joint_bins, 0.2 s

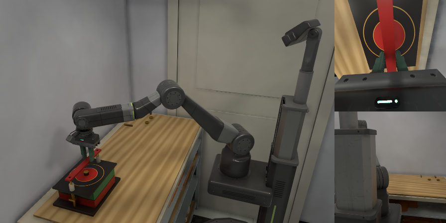R joints -34 58 34 0 87 -56, 677 340 182, 0 1 -100, 100 0 0, 25. Torso joints 447. Base. Camera 23 1191 896, 29 -86 -43, -95 -32 0

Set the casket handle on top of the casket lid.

128 129 129 128 126 128 0 128 128 128 128
